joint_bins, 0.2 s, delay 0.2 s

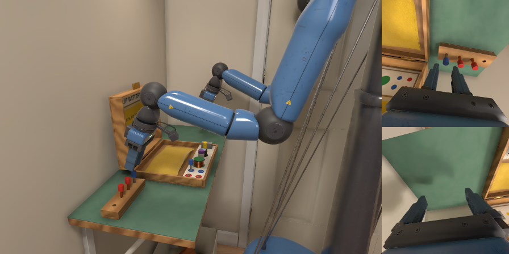R joints 6 0 113 4 -94 -10, 499 -244 112, 34 3 -94, -9 100 0, 94. L joints 8 9 99 1 -88 -3, 560 283 91, 34 3 -94, -10 100 0, 32. Torso joints 706. Base. Camera 174 861 430, 31 -90 -31, -94 -33 1

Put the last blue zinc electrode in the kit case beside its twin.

128 128 128 128 128 128 254 128 127 121 128 136 128 88 128 128 128 128
